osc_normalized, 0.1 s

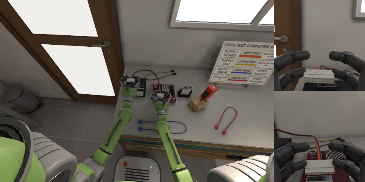R 568 -121 945, 100 -1 0, -1 -100 0, 31, tips 18 -23 130, 18 23 130, -18 31 132, -18 -32 132. L 606 91 1039, 98 -1 17, -1 -100 0, 31, tips 18 23 131, 18 -24 130, -18 -32 132, -18 31 132. Base. Camera 104 7 1587, 58 5 -81, 9 -100 0

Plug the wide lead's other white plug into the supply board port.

[0.000, 0.000, 0.000, 0.000, 0.000, 0.000, 0.51, 0.000, 0.000, 0.000, 0.000, 0.000, 0.000, 0.000, 0.000, 0.000, 0.000, 0.000, 0.000, 0.000, 0.000, 0.000, 0.000, 0.000, 0.000, 0.51, 0.000, 0.000, 0.000, 0.000, 0.000, 0.000, 0.000, 0.000, 0.000, 0.000, 0.000, 0.000, 0.000, 0.000, 0.000]
